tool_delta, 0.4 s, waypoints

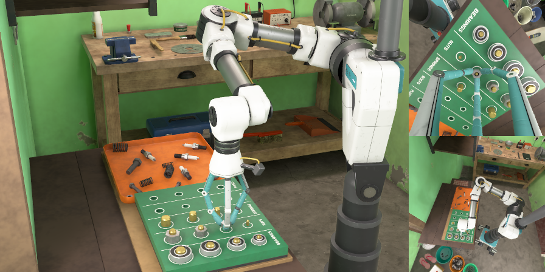R 49 760 1153, 0 100 1, -84 0 -54, 17, tips 0 -16 199, 13 8 199, -12 7 199. Base. Camera 825, 0 41 91, 100 1 0

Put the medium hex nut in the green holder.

R500500508500501500502t500499500i502501501m499500500 B500499500
